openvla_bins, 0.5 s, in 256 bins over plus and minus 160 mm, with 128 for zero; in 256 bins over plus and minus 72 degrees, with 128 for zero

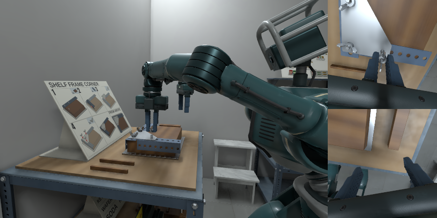R 97 -1 944, -2 99 14, -22 -15 96, 80. L -45 71 703, -2 99 14, 97 6 -22, 15. Base. Camera 1133, 2 -99 -15

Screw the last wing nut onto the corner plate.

128 128 128 128 128 128 185 128 137 130 128 128 128 18 128 128 128
